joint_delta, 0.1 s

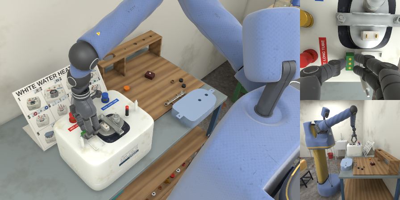R joints 114 3 -107 111 -66 19 16, 575 186 234, -3 2 -100, -100 -3 3, 14, tips 0 -19 176, 15 18 178, -15 18 177. Torso joints 705. Base. Camera -84 528 1113, 50 -52 -70, -67 -74 7

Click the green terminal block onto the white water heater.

R499500499498500500497486t500514495i500489496m500490496 B500500500
